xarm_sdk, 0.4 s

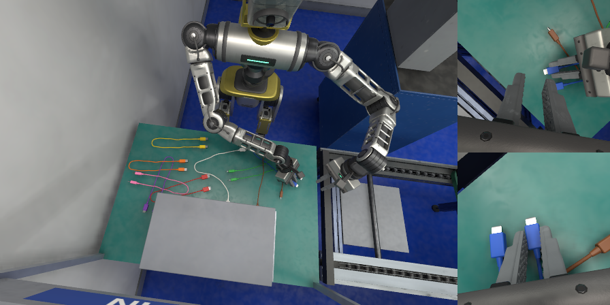R 406 258 17, 28 53 -80, 88 -47 0, 16. L 445 314 190, 19 -28 -94, -82 -57 0, 22. Base. Camera 667 -42 971, -35 -1 -94, -14 99 4
right.set_servo_cartesian([406.1, 258.3, 17.4, -179.9, -36.7, 62.1])
right.set_gripper_position(123)
left.set_servo_cartesian([444.6, 314.0, 190.5, 179.9, -20.0, -55.1])
left.set_gripper_position(167)
base.move(0.0, 0.0, 0.0)

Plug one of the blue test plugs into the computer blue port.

right.set_servo_cartesian([406.9, 257.4, 28.4, -179.9, -36.7, 62.0])
right.set_gripper_position(0)
left.set_servo_cartesian([444.9, 314.0, 190.6, 179.9, -20.0, -55.1])
base.move(0.1, 0.0, 0.0)
